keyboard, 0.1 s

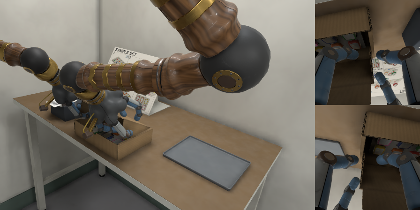R -77 397 763, 43 72 54, -38 -40 83, 66, tips 0 -41 178, 41 0 179, -1 44 179, -41 0 179. L -242 396 894, 44 72 54, -90 40 19, 65, tips 0 41 179, 42 0 179, -1 -43 179, -41 0 179. Base. Camera 1319, 3 38 92, 100 -9 0

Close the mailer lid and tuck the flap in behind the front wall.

R> a3 f9 s4 x3 L> a4 f9 s4 x2
